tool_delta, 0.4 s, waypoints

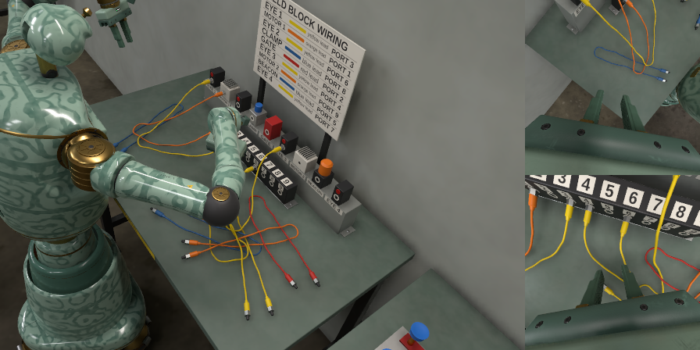R 7 972 986, 10 97 22, 92 0 -40, 32. L -374 822 1384, 31 94 -15, -44 1 -90, 32. Base. Camera 1937, 8 71 70, 99 -12 0

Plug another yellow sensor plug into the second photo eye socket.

R427468518517500432500 L500500500500500500500 B500500500
